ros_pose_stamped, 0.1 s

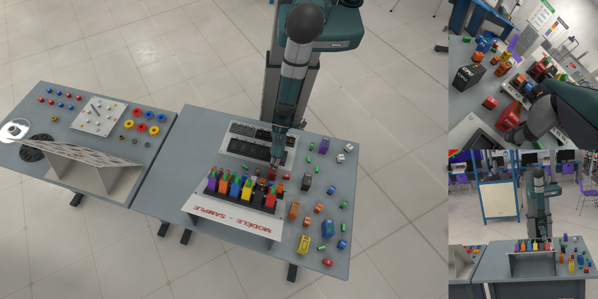R 499 -77 81, 14 -3 -99, 97 -20 15, 45, tips 15 6 125, 15 87 125, 6 43 75. Base. Camera 1026 -186 1044, -51 -10 -86, -11 99 -5
pose: {position: {x: 0.4995, y: -0.0775, z: 0.0814}, orientation: {x: 0.773, y: 0.630, z: 0.045, w: 0.059}}
gripper: {position: 0.0446}
thumb: {thumb_x: 0.0153, thumb_y: 0.0058, thumb_z: 0.1247}
index: {index_x: 0.0149, index_y: 0.0874, index_z: 0.1253}
middle: {middle_x: 0.0064, middle_y: 0.0434, middle_z: 0.0745}
base: {forward: 0.0000, left: 0.0000, turn_left: 0.000}

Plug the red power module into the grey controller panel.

pose: {position: {x: 0.5187, y: -0.0815, z: 0.0878}, orientation: {x: 0.769, y: 0.639, z: 0.006, w: 0.023}}
gripper: {position: 0.0441}
thumb: {thumb_x: 0.0153, thumb_y: 0.0059, thumb_z: 0.1248}
index: {index_x: 0.0147, index_y: 0.0876, index_z: 0.1253}
middle: {middle_x: 0.0064, middle_y: 0.0433, middle_z: 0.0746}
base: {forward: 0.0001, left: 0.0000, turn_left: 0.000}
